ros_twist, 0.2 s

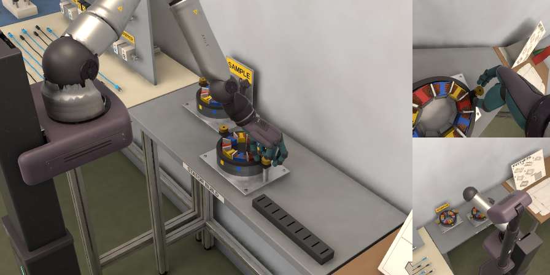R 491 -149 935, 0 0 -100, 59 -81 0, 35, tips 15 22 124, 24 71 125, 8 72 125, -10 41 59, -22 40 54. Base. Camera -268 -969 1806, 46 67 -58, 81 -58 -2

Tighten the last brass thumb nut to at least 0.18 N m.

twist: {linear: {x: 0.003, y: -0.002, z: 0.003}, angular: {x: 0.00, y: 0.00, z: 0.16}}
gripper: {position: 0.034}
thumb: {thumb_x: 0.000, thumb_y: 0.000, thumb_z: 0.000}
index: {index_x: 0.000, index_y: -0.012, index_z: 0.000}
middle: {middle_x: 0.000, middle_y: 0.000, middle_z: 0.000}
ring: {ring_x: 0.001, ring_y: -0.003, ring_z: 0.011}
little: {little_x: 0.002, little_y: 0.000, little_z: 0.013}
cmd_vel: {linear: {x: 0.000, y: 0.000}, angular: {z: 0.00}}
